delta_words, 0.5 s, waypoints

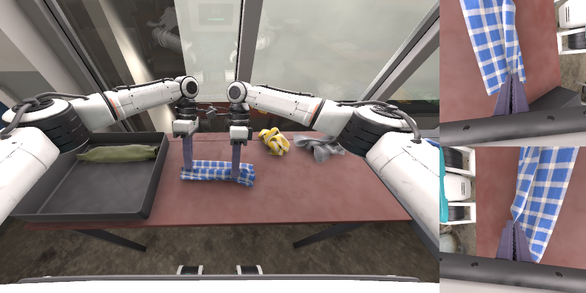R 52 440 265, -3 86 -51, 4 51 86, 2. L -112 439 297, -4 87 -48, -9 -48 -87, 2. Base. Head 0 49. Camera 1277, 0 75 66, 100 0 0

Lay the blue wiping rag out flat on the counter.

R down 10 away 7 tipnear 9 close 2 L down 10 away 5 tipnear 11 ccw 1 tipleft 1 close 1 B500500500
